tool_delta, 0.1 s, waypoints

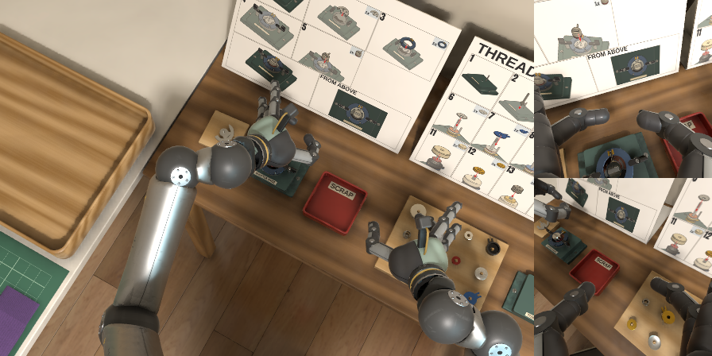R 218 1108 292, -13 65 75, 98 -1 17, 63, tips 0 -42 145, 23 101 131, 0 39 147, -23 101 131. L 58 1145 488, 55 63 54, 65 7 -76, 27, tips 0 23 129, 23 -96 135, 0 -22 131, -23 -96 135. Camera 1271, -1 95 32, 100 1 0

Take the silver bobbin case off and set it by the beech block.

R500500500500500500499t500501500i500502498m500500500r500502498 L486505498479501516499t500500500i500495496m500500500r500495496
